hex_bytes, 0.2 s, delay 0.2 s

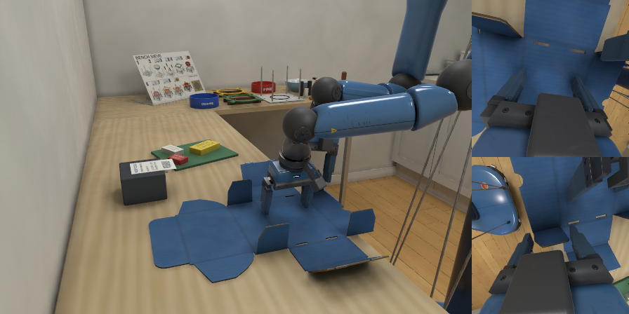R 201 385 865, -12 98 -18, -94 -17 -29, 75. L 116 414 766, -7 96 26, 96 -1 29, 94. Base. Camera 432, 0 35 94, 100 1 0

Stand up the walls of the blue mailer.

8048407BE8368028083347F17FB839800800800000800800800
